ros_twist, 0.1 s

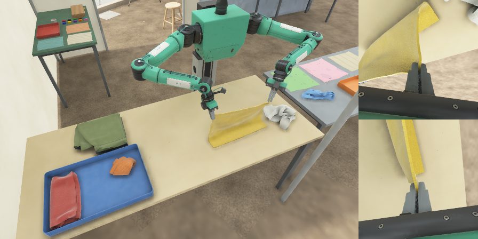R 569 -275 984, 26 17 -95, 96 0 27, 3. L 562 119 986, 34 -42 -84, 72 69 -6, 3. Base. Camera 1335 -742 1870, -66 23 -72, 34 94 -2

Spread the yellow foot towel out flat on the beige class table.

right_twist: {linear: {x: -0.130, y: -0.003, z: -0.112}, angular: {x: -0.03, y: -0.26, z: -0.01}}
right_gripper: {position: 0.000}
left_twist: {linear: {x: -0.136, y: 0.006, z: -0.103}, angular: {x: 0.14, y: -0.36, z: -0.28}}
left_gripper: {position: 0.000}
cmd_vel: {linear: {x: 0.000, y: 0.000}, angular: {z: 0.00}}
